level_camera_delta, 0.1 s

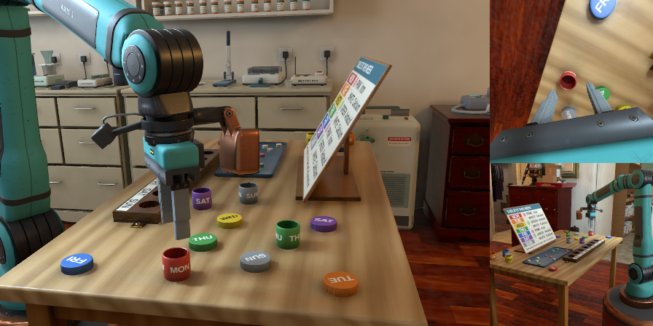R -107 250 607, 0 100 0, -43 0 90, 56. Camera 1091, -1 26 96, 100 3 0

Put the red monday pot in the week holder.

R499512491500500500500
